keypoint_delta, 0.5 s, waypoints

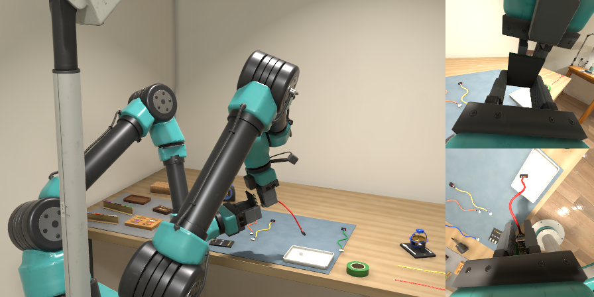R 139 556 1574, 30 94 14, 38 2 -92, 19. L 94 585 1569, 90 -22 38, 39 1 -92, 44. Camera 739, 0 25 97, 100 -1 0

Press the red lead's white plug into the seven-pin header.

R498502499506500483492500517 L500500500496500509504500491
